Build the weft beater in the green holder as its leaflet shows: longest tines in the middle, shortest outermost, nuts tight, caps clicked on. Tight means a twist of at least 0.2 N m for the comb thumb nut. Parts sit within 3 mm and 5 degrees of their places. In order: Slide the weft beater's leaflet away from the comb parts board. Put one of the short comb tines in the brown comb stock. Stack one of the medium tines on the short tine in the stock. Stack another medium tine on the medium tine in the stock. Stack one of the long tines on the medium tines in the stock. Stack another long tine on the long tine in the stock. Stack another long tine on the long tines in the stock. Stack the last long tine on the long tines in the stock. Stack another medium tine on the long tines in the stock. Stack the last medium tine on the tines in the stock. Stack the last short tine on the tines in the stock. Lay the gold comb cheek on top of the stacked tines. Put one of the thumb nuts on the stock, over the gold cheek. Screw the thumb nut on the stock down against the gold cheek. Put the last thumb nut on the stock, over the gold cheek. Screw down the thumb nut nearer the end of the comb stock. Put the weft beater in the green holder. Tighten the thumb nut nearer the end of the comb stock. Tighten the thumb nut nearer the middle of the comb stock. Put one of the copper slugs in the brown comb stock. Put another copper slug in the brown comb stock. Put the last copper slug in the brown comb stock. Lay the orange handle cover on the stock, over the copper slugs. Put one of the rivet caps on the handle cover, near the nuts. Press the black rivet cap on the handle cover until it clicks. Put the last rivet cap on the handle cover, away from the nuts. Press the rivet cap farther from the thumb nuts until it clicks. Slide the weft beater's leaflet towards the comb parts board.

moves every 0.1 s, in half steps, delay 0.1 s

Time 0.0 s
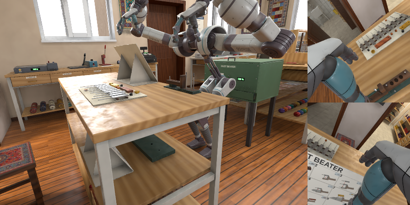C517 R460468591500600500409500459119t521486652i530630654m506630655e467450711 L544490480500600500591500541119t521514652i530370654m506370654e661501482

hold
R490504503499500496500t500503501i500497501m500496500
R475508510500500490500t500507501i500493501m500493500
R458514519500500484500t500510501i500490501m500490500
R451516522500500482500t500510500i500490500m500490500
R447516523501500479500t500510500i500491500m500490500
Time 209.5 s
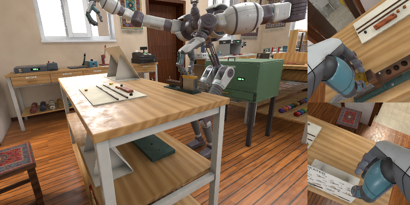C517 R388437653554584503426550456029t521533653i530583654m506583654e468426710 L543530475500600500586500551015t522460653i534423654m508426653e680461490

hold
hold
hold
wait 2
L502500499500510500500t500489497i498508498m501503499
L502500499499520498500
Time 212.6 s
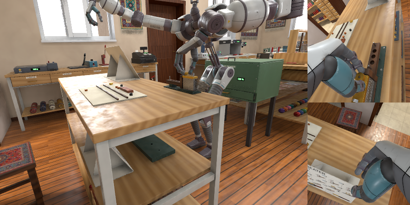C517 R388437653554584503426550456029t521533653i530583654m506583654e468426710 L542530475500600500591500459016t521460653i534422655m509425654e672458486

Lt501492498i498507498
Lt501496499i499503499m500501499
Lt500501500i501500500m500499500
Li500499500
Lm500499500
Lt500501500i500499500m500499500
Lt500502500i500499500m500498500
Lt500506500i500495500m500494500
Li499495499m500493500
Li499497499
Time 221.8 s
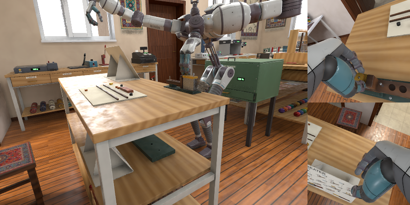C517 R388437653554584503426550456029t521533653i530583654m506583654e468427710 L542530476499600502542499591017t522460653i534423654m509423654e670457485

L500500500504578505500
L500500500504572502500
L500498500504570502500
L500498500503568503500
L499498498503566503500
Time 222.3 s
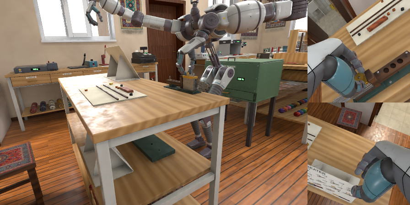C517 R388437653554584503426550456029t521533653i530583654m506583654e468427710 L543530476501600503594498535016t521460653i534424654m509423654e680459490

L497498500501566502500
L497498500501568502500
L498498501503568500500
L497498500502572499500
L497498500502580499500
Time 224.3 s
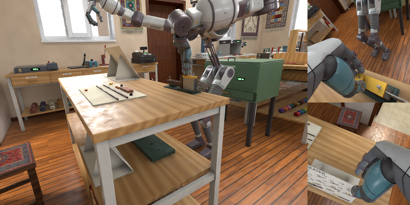C517 R388437653554584503426550456029t521533653i530583654m506583654e468427710 L542530475504600500481501402017t522461653i534423654m509424654e633452477

Lt500496499i500502499m500501499
Lt500499500i500501500m500501500
L500500500500496500500t501500500i500499500m500499500
L500500500500494500500t500501500
L502500499500486500500i500499500m500498500
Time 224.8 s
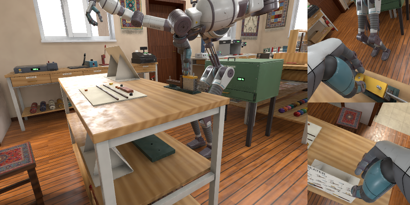C517 R388437653554584503426550456029t521533653i530583654m506583654e468427710 L542530475504600500482501402019t522462653i534423655m509423654e633452477

L502498499499466498500t500501500i500499500
L502498499499442498500t500503500i500496500m500497500
L502498499500418500500m500497500
L503498500498402501500t500501500m500498500
L504498499498394501500t500501500m500499500
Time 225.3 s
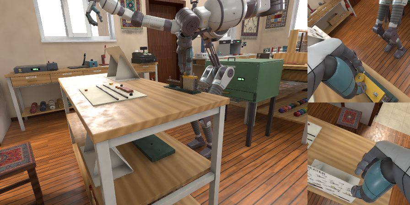C517 R388437653554584503426550456029t521533653i530583654m506583654e468427710 L542529475505600500512500401024t522465653i534420654m509420654e643454478

L504496502500394503500m500499500
L503496500500400503500
L501496502500408503500
L501498502498416504500
L501498502497424503500
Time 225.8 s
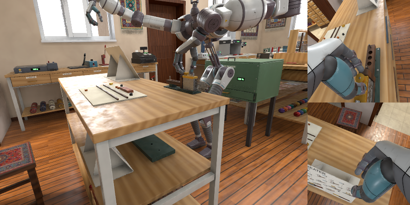C517 R388437653554584503426550456029t521533653i530583654m506583654e468427710 L542529475504600504589498455027t522466653i534418654m509418654e668457485

Re498500501 L501498502498430501500e549510522
L500500503498432501500
L500500503498428501500
L501504504498428501500
L500500503497432500500
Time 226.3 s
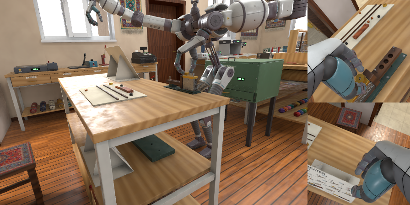C517 R388437653554584503426550456029t521533653i530583654m506583654e468427710 L542529475501600505599498517027t522466653i534418654m509418654e679458489

L500500503497430500500
L498500501497426500500
L498500501497422500500
L498502501496416498500
L498504501497408497500
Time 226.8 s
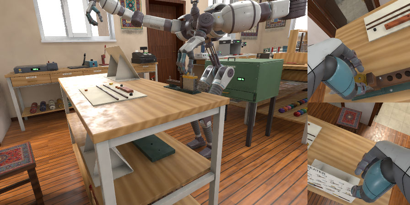C517 R388437653554584503426550456029t521533653i530583654m506583654e468427710 L542528476498600504568498573027t522466653i534418654m509418654e676457488

L498504501497400497500
L498502501497394497500
L498502501496392495500e367486465
L498504501498392494500
L497502500498392494500
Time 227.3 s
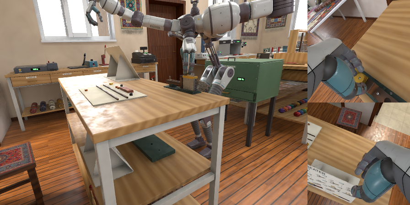C517 R388437653554584503426550456029t521533653i530583654m506583654e468427710 L542529476495600501486498599027t522466653i534418654m509418654e652455480

L497502503499396493500e386494488
L497502503499410493500
L498502501501432494500
L500502500500462497500
L501502502500486497500
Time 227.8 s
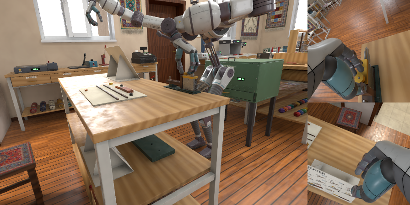C517 R388437653554584503426550456029t521533653i530583654m506583654e468427710 L542529476498600497418500557027t522466653i534418654m509418654e629454477

hold
hold
Lt499498500i500502500m500501500
L498498501501502502500t499495500i500505500m500504500
Lm500504500
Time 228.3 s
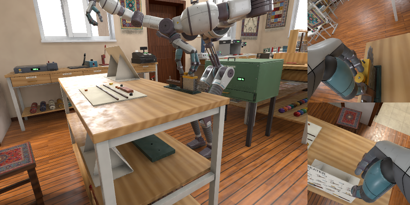C517 R388437653554584503426550456029t521533653i530583654m506583654e468427710 L542530476499600497414501552027t522466653i534419654m509418654e627454477

L500498500500502500500t501500500i499500500m500499500
L500500500500504500500t501498499i499501499m500500499
L500500500500508500500t501494498i499503499m500502499
L500500500500528500500t501491498i500505499m500504499
L502500499500552500500e540494501
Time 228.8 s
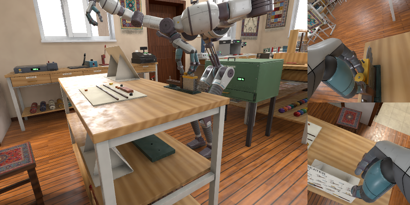C517 R388437653554584503426550456029t521533653i530583654m506583654e468427710 L542529476498600498416500554021t522462653i533421654m509421654e628454477

L503500500501580502500t500492498i499506498m500503499
L503500500500598503500t500492498
L504500499500608503500t499491498i499505499m500504499
L504498499500604503500
L503498500500580503500
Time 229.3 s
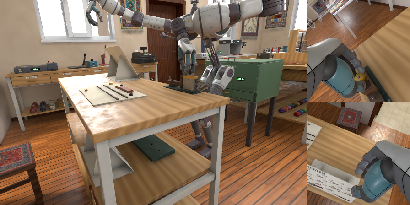C517 R388437653554584503426550456029t521533653i530583654m506583654e468427710 L542530476498600500472500596017t523460653i533423654m509423653e645455478

L502500499500554503500
L502500499501540502500
L502500499501536502500
L502500499503536503500
L502500499501540504500
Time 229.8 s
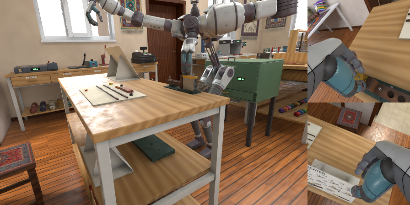C517 R388437653554584503426550456029t521533653i530583654m506583654e468427710 L542529476498600501520500598017t522460653i534423655m509423654e662456483

L502500499501558502500
L499500498501578502500e568510529
Re501496502 L500500497503584503500
L500498497501578504500e552510525
L500500497503572503500
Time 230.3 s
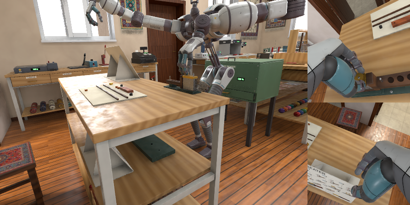C517 R388437653554584503426550456029t521533653i530583654m506583654e468427710 L542530476499600502565499576016t522460653i534423654m509423654e676457488

L499500498503560503500
L497498497503540503500
L499500498501526502500
L499500498501522502500
L497500500501522502500
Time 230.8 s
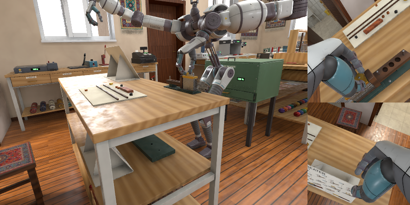C517 R388437653554584503426550456029t521533653i530583654m506583654e468427710 L543529476500600503595499532016t522460653i534423654m509423654e681458490

L497500500501522502500
L497498500501522502500
L497498500500522500500
L497498500500522500500
L497498500502522499500
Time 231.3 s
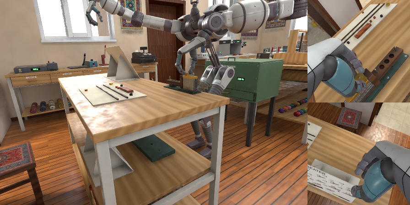C517 R388437653554584503426550456029t521533653i530583654m506583654e468427710 L543529475500600503599500512016t522460653i534423654m509423654e680457490

L497500500503532500500
L496500498501552502500
L497500500501566502500
L496500498502574499500
L496500498502582499500
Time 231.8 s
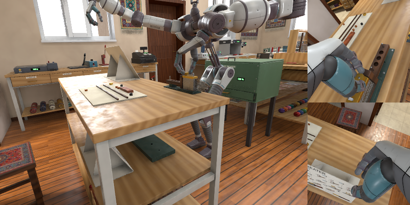C517 R388437653554584503426550456029t521533653i530583654m506583654e468427710 L543529475501600503597500475017t522460653i534423654m509423654e675457487

L494500499502590499500t499492498e416490468
L496500501502598499500e399484466
L496500501502606499500
L496500501502610499500e379486473
L494500502502606499500
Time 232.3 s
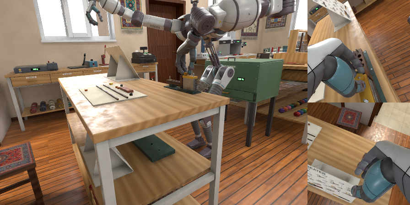C517 R388437653554584503426550456029t521533653i530583654m506583654e468426710 L542529475502600501549500413017t522460653i534423654m509423654e654455480

L496498501500590497500
L497500503500568497500e430490493
L497500503500540497500
L498498501
Lt498493498i499504499m500502499
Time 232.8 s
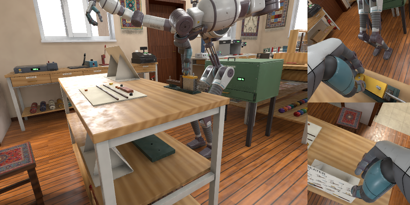C517 R388437653554584503426550456029t521533653i530583654m506583654e468426710 L542529475502600500481501402017t522460653i534423654m509423654e634452477

hold
Lt499495498i500503499
L498500501499498498500t500499500i500501500m500501500
L498500501499496498500t500501500i500499500m500499500
L498500501500494500500
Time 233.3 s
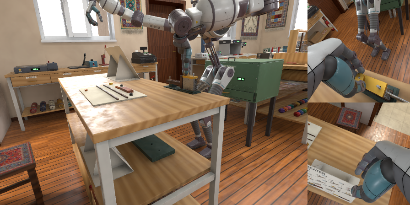C517 R388437653554584503426550456029t521533653i530583654m506583654e468426710 L542529475503600500481500402017t522461653i534423655m509423654e633452477

L500500500500486500500t500501500i500499500m500499500
L500500500500466500500i500499500m500499500
L502498499500444500500t500503500i500497500m500497500
L504498499500418500500
L504496499500400500500
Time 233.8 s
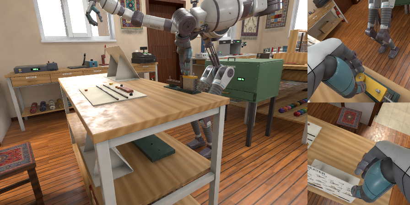C517 R388437653554584503426550456029t521533653i530583654m506583654e468426710 L541529475504600500504500400023t522464653i534420655m509421654e639453478

L504496499500392500500t500501500
L503496500500394503500m500499501
L503498500500400503500t499501500
L503496500500408503500
L501498502500418503500m500499500e575512531
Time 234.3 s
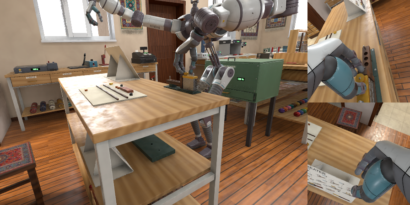C517 R388437653554584503426550456029t521533653i530583654m506583654e468426710 L542529475504600503575499434027t522465653i534418655m509419654e664456483

L501498502498426504500
L501498502500430503500
Re500500500 L501496502498432501500e538506518
L501500502498434501500
L500498503498434501500
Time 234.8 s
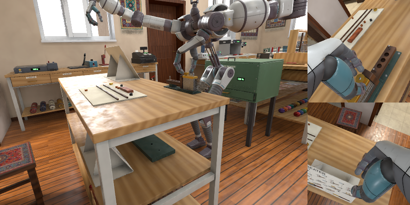C517 R388437653554584503426550456029t521533653i530583654m506583654e468427710 L542529475501600505600499504028t521466653i534418655m509418655e678458489

L503502503499434498500
L500500503497432500500
L498500501497430500500
L498500501497426500500
L498500501499418498500
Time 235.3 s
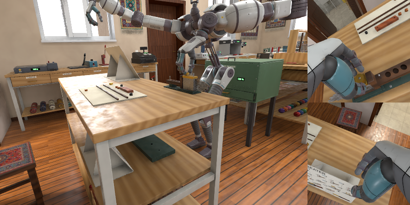C517 R388437653554584503426550456029t521533653i530583654m506583654e468427710 L542529476498600504580499559028t521466653i534418655m509418655e679457489

L498502501497410497500
L497502500497402497500
L497502500497396497500e382486460
L497502500497392497500
L497500500496390495500e361482470
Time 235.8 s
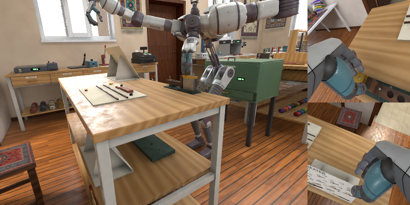C517 R388437653554584503426550456029t521533653i530583654m506583654e468427710 L542529476495600503512498599028t521466653i534418655m509417655e661456482

L500506503499390493500
L497500500498392494500
L497500500501406494500e406494492
L498502501501424494500
L500498500499452496500
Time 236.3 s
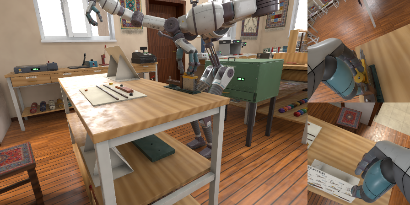C517 R388437653554584503426550456029t521533653i530583654m506583654e468427710 L542530476496600498427498569028t521466653i534418655m509417655e633454477

L500500500
hold
hold
Lt500499500i500502500m500501500
L501500502t500496500i500505500m500505500
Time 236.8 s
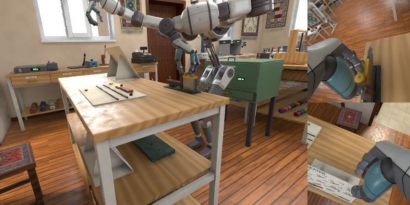C517 R388437653554584503426550456029t521533653i530583654m506583654e468427710 L542529476498600497415500552028t521466653i534418655m509417655e627454477

L501500502500502500500t500495500m500505500
Lt500499500i500501500m500501500
L502500499500504500500t500498499i499502499m500501499
L500500500502508499500t501494498i499504498m500502498
L500500500500528500500t501493498m500503499
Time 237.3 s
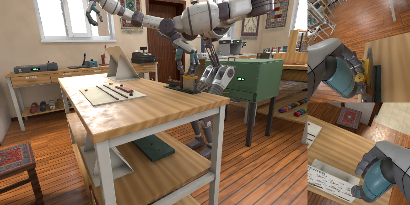C517 R388437653554584503426550456029t521533653i530583654m506583654e468427710 L542530476498600497416500554021t521463653i534422655m509422654e628454477

L500500500500552500500t500497500i500502500m500501500
L503500500501580502500t500496500i500503500
L503500500501598502500t500495499i499504499m500501499e594500508
L503500500500606503500t500494498i499505498m500502499
L503500500500608503500t500493498m500503499
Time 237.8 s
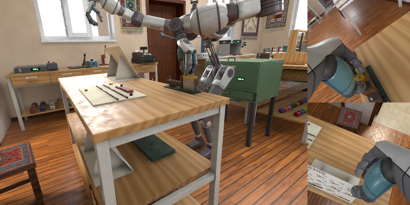C517 R388437653554584503426550456029t521533653i530583654m506583654e468427710 L542530476498600500463500593019t522462653i534422655m509422654e640454478

L503500500503610503500t500492498i499506499
L503498500503608503500t500491498i499506499
L504498499501602504500i499507499m500504499
L503500500502596506500i499507498e596510540
L502500499504588505500
